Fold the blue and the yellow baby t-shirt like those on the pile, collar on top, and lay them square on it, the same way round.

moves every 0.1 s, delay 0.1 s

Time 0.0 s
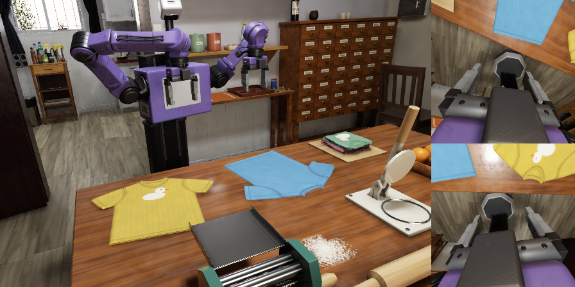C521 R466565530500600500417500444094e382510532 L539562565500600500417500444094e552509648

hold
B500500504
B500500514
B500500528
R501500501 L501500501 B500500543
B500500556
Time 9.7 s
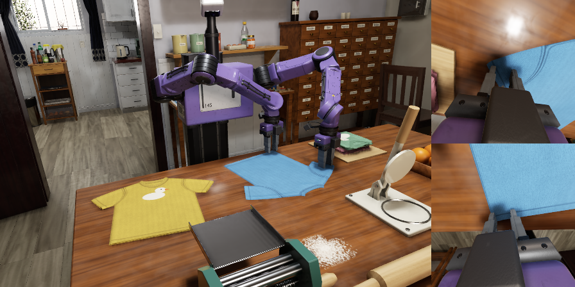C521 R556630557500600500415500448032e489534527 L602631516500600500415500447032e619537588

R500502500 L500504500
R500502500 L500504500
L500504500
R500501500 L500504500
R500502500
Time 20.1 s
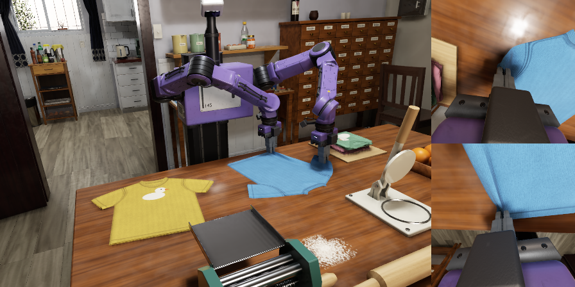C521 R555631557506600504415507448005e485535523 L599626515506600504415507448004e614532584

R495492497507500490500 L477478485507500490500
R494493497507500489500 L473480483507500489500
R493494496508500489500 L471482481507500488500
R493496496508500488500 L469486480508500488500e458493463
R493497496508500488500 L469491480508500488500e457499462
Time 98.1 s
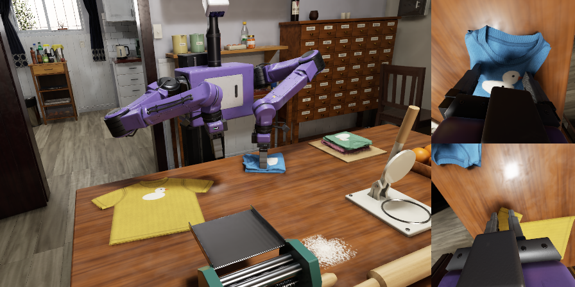C521 R497605494509599505522503402024e412574504 L543631528500600500512500599094e601539576

L502501500500479500500
L502500500500479500500e498495500
L502500500500479500500
L502500499500479500500
L502501499500479500500
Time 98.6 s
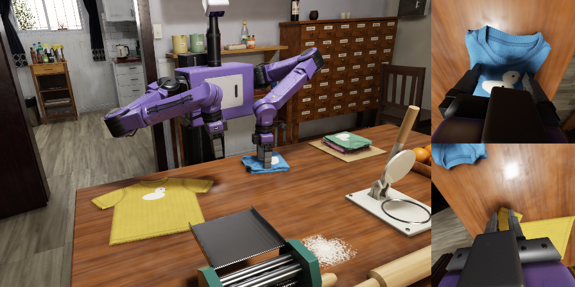C521 R497605494509599505522503403024e412574504 L543630527500600500485500599094e600537576

L501501499500480500500
L501501499500480500500
L501500499500480500500e497495500
L502501499500479500500
L502501499500479500500
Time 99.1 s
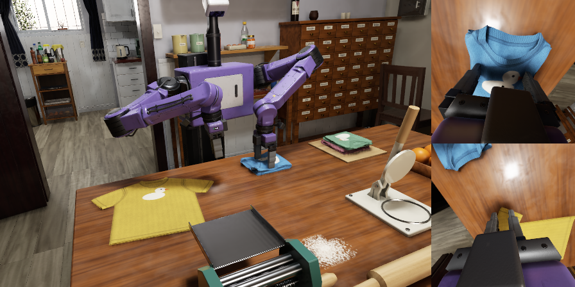C521 R497605494509599505522503403024e412574504 L544631527500600500459500591094e598534576

L502501499500479500500
L502500499500479500500
L502500499500479500500
L502501499500479500500e496495499
L502500499500480500500
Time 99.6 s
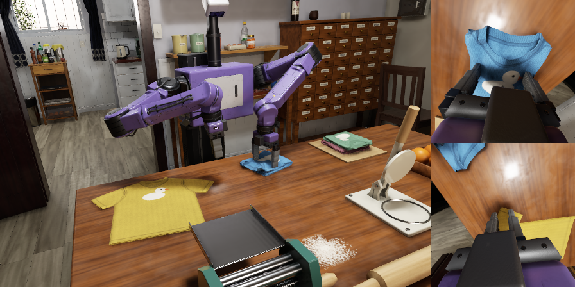C521 R497605494509599505522503402024e412574504 L545631527500600500436500577094e597532576

L502501499500480500500
L502501499500480500500
L501501499500479500500
L501500499500479500500
L502500500500479500500e495494500
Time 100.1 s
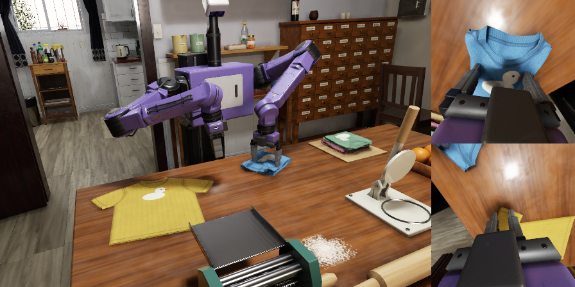C521 R497605494509599505522503403024e412574504 L545631526500600500420500560094e595529576

L502501500500479500500
L502501499500479500500
L502500499500479500500
L502500499500479500500
L502501499500480500500
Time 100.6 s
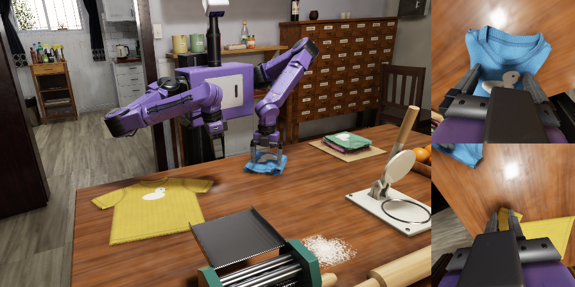C521 R497605494509599505522503402024e412574504 L546630526500600500406500533094e593527576

L502501499500480500500e494495499
L502501499500480500500
L502501500500480500500
L501500500500482500500
L501500499500486500500
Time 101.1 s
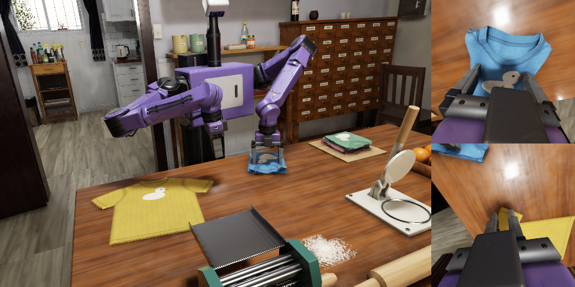C521 R497605494509599505522503402024e412574504 L547631526500600500400500507094e590524576

L500500499500491500500
L501501500500495500500
L500501500
hold
hold
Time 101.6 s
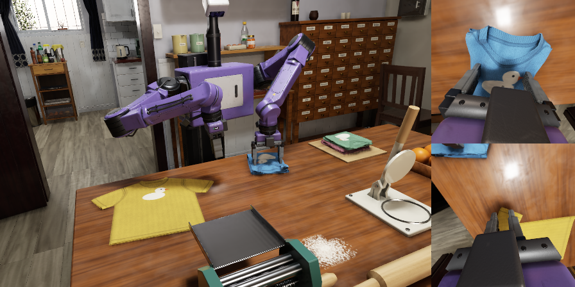C521 R497605494509599505522503403024e412574504 L547631526500600500400500494094e589523576

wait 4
R502500502500500500534 L500494500
R505500504 L500488500e503496505
R508500509499501500500 L501480500500503500500e505494508
R510501515499502499500 L502476500500507500500e508495510
R511504527498504498500 L505475498500514500500
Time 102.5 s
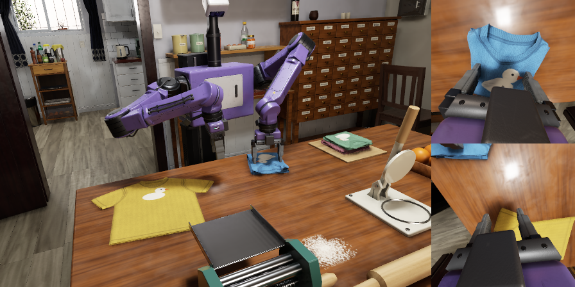C521 R498606495509599505522503402058e413574503 L547628526500600500400500495094e589522577

R510506537498505498500 L507477497500519500500
R512508538497506498500 L509482497500523500500
R514508533498505498500 L509487496500525500500
R517508524499504499500 L510492497500525501500
R518507518500503499500 L510494496499526502500e518513507
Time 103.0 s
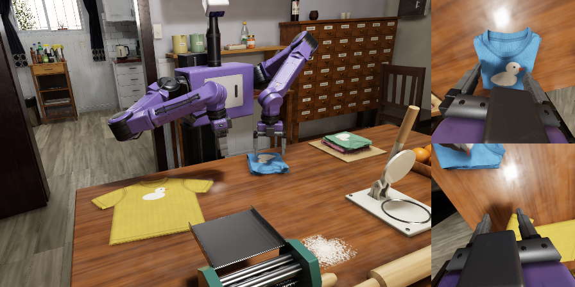C521 R503608506512599501516499401058e416577503 L549620525500600499402500518094e594521581

R519507513 L510496497499525502500e519514508
R519506511500502499500 L510497497499525503500
R519506509 L510498497499525503500
R518506508500502500500 L509498497499526503500
R518507507 L509498497498526502500
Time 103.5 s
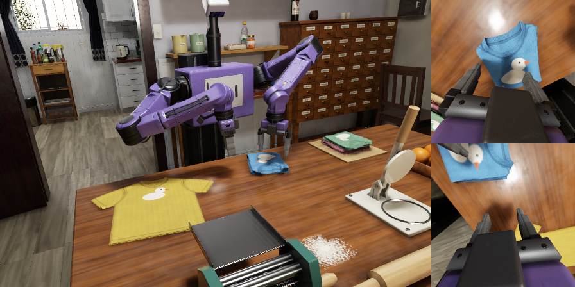C521 R510610512513599501513499401058e424581501 L553618523497600499413498549094e600526583

R518507507500502500500 L509498497498526502500
R519507507 L509499497498525502500e514515506
R519507507500502499500 L508499497498525503500e513516505
R520508508 L507500498499525503500e513517505
R521509508 L507501498498525502500
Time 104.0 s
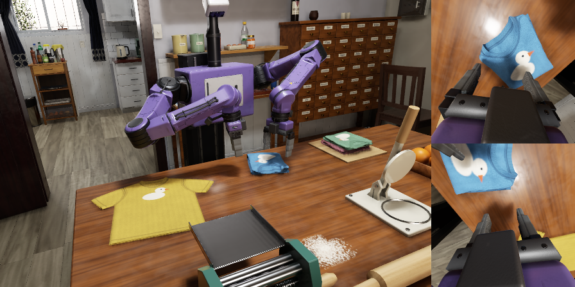C521 R517613514512599500510499401058e431583499 L556618522493600499434496575094e606531585

R522510508501502500500 L506503498498525502500
R523511508 L506504498497525502500
R523512508 L506506498497526502500
R524513507500502500500 L506507498497526502500
R523513507 L505508498497524502500e508517503
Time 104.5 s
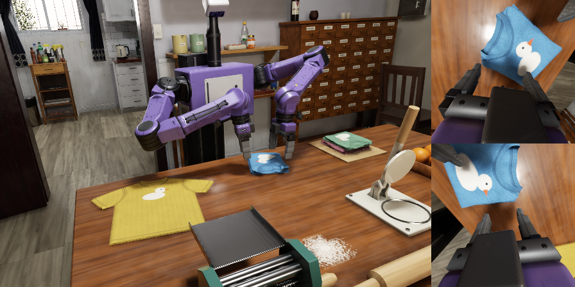C521 R525617517513599501508500400058e440586499 L558619521490599499462497593094e609536587

R522512506 L504508499497522501500e507516502
R518510505500501499500 L503507500498518501500
R514507504500501499500 L502505500498514501500
R509505502
L500502500
